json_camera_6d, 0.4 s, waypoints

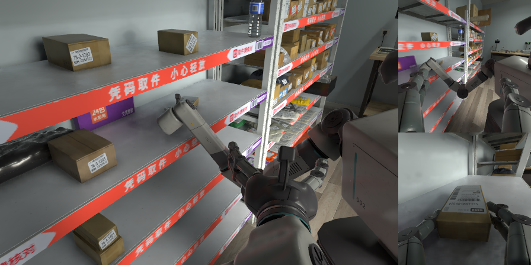R -72 -103 1186, 14 -27 95, 99 6 -13, 76, tips 0 -47 145, 12 46 147, -12 46 147. L 130 46 460, 21 -39 90, 98 12 -17, 126, tips 0 75 145, 12 -74 147, -12 -74 147. Camera 774, -1 -89 -46
{"right": {"position": [-0.072, -0.103, 1.186], "rotation": [0.021, -0.961, -0.276, 0.990, 0.058, -0.125], "gripper": 0.076, "thumb": [0.000, -0.047, 0.145], "index": [0.012, 0.046, 0.147], "middle": [-0.012, 0.046, 0.147]}, "left": {"position": [0.130, 0.046, 0.460], "rotation": [0.038, -0.912, -0.408, 0.978, 0.118, -0.173], "gripper": 0.126, "thumb": [0.000, 0.075, 0.145], "index": [0.012, -0.074, 0.147], "middle": [-0.012, -0.074, 0.147]}}

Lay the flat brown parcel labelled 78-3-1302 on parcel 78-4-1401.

{"right": {"position": [-0.071, -0.113, 1.181], "rotation": [0.025, -0.962, -0.272, 0.991, 0.061, -0.123], "gripper": 0.057, "thumb": [0.000, -0.014, 0.139], "index": [0.012, 0.011, 0.140], "middle": [-0.012, 0.013, 0.141]}, "left": {"position": [0.130, 0.046, 0.460], "rotation": [0.039, -0.912, -0.408, 0.978, 0.119, -0.172], "gripper": 0.126, "thumb": [0.000, 0.075, 0.145], "index": [0.012, -0.074, 0.147], "middle": [-0.012, -0.074, 0.147]}}
